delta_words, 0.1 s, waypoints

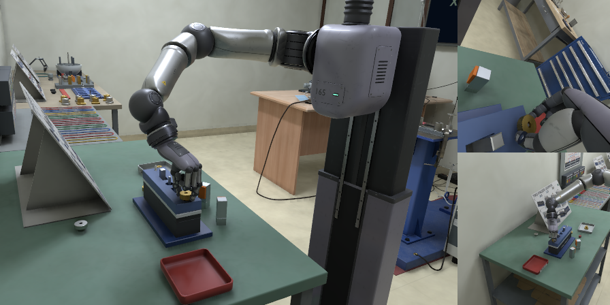R -74 329 720, -1 100 0, 87 1 -49, 10, tips 13 24 104, 12 57 106, 6 36 60, -8 34 53. Base. Camera 436, 2 31 95, 100 -5 0

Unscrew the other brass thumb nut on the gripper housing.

R away 1 ccw 47 close 10t501515495i503480493m500500498r500500497 B500500500
